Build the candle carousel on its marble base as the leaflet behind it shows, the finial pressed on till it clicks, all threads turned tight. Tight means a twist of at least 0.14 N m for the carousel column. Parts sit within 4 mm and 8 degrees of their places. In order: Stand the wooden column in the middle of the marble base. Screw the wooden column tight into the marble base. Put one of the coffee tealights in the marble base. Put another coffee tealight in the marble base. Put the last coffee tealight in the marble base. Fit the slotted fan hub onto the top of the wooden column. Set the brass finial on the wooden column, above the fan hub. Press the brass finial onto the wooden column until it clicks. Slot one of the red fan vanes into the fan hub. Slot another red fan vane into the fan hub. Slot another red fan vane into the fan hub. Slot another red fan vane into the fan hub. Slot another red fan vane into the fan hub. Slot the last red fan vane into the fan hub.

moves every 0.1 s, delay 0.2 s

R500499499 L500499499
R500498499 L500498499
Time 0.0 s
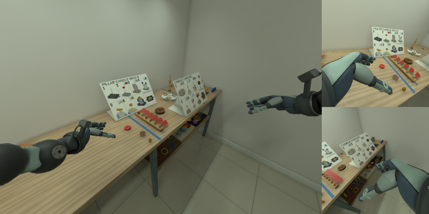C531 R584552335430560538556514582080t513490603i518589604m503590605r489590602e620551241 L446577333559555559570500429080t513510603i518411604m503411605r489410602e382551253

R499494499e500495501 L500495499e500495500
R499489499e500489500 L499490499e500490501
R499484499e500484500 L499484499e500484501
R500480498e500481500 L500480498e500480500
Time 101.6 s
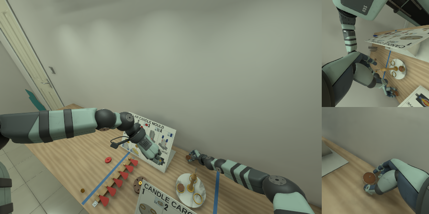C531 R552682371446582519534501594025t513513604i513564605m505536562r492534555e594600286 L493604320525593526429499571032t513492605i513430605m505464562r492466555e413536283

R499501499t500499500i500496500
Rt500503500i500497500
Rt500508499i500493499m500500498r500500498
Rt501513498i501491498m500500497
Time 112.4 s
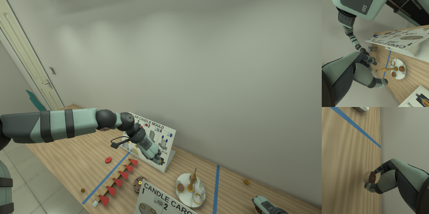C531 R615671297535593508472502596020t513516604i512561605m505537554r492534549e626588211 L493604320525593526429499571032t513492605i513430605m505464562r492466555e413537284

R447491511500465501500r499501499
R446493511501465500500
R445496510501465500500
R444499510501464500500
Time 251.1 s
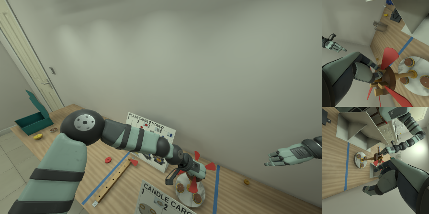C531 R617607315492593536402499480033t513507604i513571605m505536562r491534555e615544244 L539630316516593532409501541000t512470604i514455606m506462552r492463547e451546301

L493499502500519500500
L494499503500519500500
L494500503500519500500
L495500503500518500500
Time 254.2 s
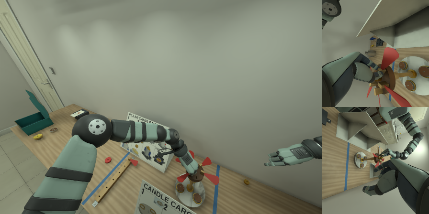C531 R617607315492593536402499480033t513507604i513571605m505536562r491534555e615544244 L535630319531594517448502586000t513470604i514455606m506462552r492463547e455550303

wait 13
L499500499t501493498i501508497
Lt500498500i500502500
Lt500501500i500499500
hold
L499499498t500501499i500500499
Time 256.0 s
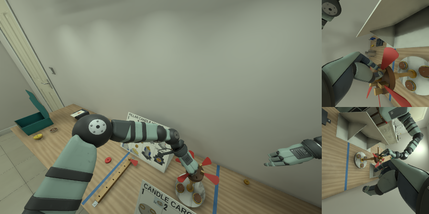C531 R617607315492593536402499480033t513507604i513571605m505536562r491534555e615544244 L535630319531594517448502586000t513471604i514454606m506462552r492463547e455550303

Li500498500
Lt500503499i499494499
Lt501507500i499486498m500501504r500501503
Lt500509500i499485497m500500505r500502505
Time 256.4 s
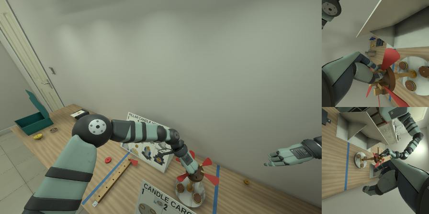C531 R617607315492593536402499480033t513507604i513571605m505536562r491534555e615544244 L535630319531594517448502586002t513474604i514455606m506463552r492463547e455550303

Lt500506501i499490500m500501507r500502505
Lt500501500i500497501r500502505
Lt500498500m500500505r500501504
Lm500500502
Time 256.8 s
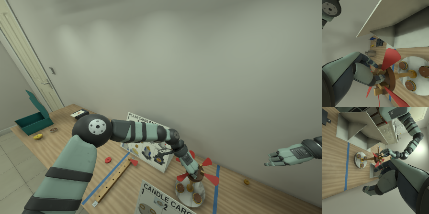C531 R617607315492593536402499480033t513507604i513571605m505536562r491534555e615544244 L535630319531594517448502586016t513481604i513441604m506463557r492465551e455550303

Li500501500m500500502
hold
hold
L497490499t500504500i500496500
L495482498500497500500
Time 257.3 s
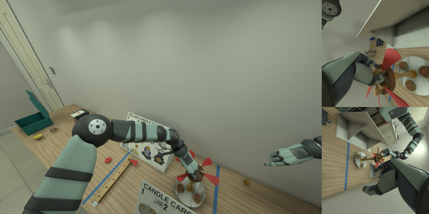C531 R617607315492593536402499480033t513507604i513571605m505536562r491534555e615544244 L535630319531594517448502586013t513479604i513442605m506464562r492466555e455550303

L488479501501488500500
L479483505501479500500
L466486511500471499500e458488492
L456490515500467500500e451490489
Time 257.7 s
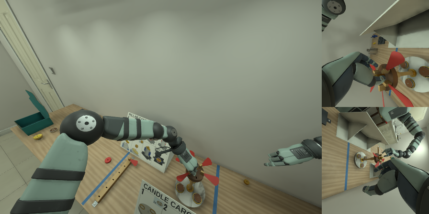C531 R617607315492593536402499480033t513507604i513571605m505536562r491534555e615544244 L532623320529593521439501579019t513483604i513438605m506464562r492466555e451546301

L450494519500465500500
L449499521500464500500
L449506523500464500500
L448512524501464500500
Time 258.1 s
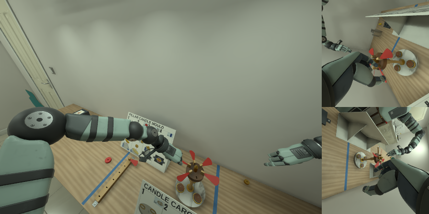C531 R617607315492593536402499480033t513507604i513571605m505536562r491534555e615544244 L514620327516593532409501543019t513483604i513438605m506464562r492466555e432541296

L447518526501465501500
L446522527500465501500
L447527527500465500500e482515500
L448532526500466500500e486519504
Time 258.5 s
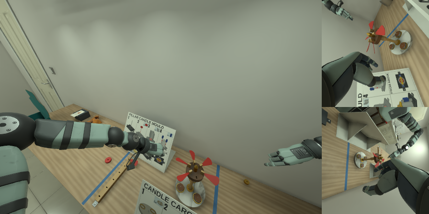C531 R617607315492593536402499480033t513507604i513571605m505536562r491534555e615544245 L492626338498593536400501493019t513483604i513438605m506464562r492466555e418541291

L449535526500467501500e492521508
L452536526500469501500
L453538526501471500500
L454540526501473500500
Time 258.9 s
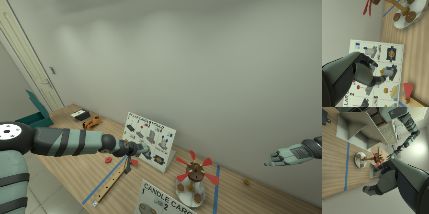C531 R617607315492593536402499480033t513507604i513571605m505536562r491534555e615544244 L468641350479593530418500442019t513483604i513438605m506464562r492466555e412550292

L457536524500476500500
L462532520500479501500
L471524515500485501500
L480516510500490500500
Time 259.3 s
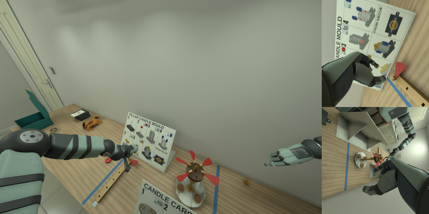C531 R617607315492593536402499480033t513507604i513571605m505536562r491534555e615544244 L451655359471593522441500419019t513483604i513438605m506464562r492466555e412558296

L487509506501494500500
L493504503501497500500
hold
hold
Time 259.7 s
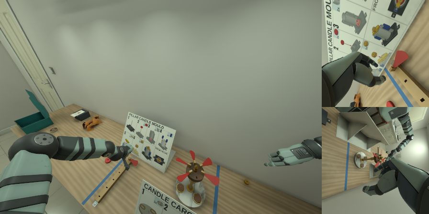C531 R617607315492593536402499480033t513507604i513571605m505536562r491534555e615544244 L443662363467593518453500412019t513483604i513438605m506464562r492466555e413564299

L499499499
hold
L498501499t500499500i500501500
L498507501499500499500t500496500i500504500
L498514503
L498520505499500498500t500496500i500504500e503519506
L499524504t500497500i500504500
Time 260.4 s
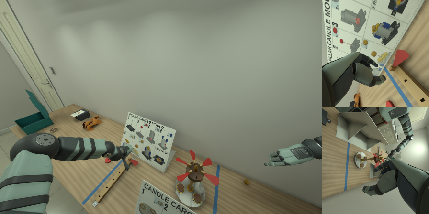C531 R617607315492593536402499480033t513507604i513571605m505536562r491534555e615544244 L443664364468593517453500412016t513481604i513440605m506464562r492466555e414566300

L499523503t500497500i500504500
L500519502500501499500t500497500i500504500
L500514501t500497500i500504500
L499509500t499497500i500504500
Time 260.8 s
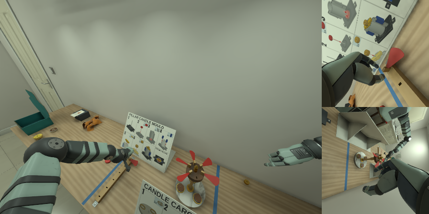C531 R617607315492593536402499480033t513507604i513571605m505536562r491534555e615544244 L443673366469594516453500412010t513478604i513445605m506464562r492466555e415573302

Lt499497500i500505500
L499501499t499497500i500505500
Lt500497500i500505500
Lt500497500i500505500
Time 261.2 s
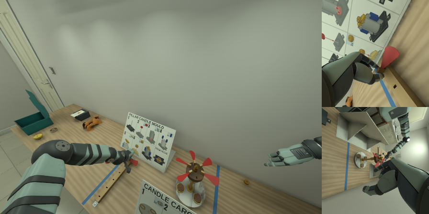C531 R617607315492593536402499480033t513507604i513571605m505536562r491534555e615544244 L443677366470594516452500412005t512474604i513450605m506464562r492466555e416575302

Lt501496500i501505500
Lt500496500i500500499
Lt501500500i500503499
Lt500496498i501508497m500500499
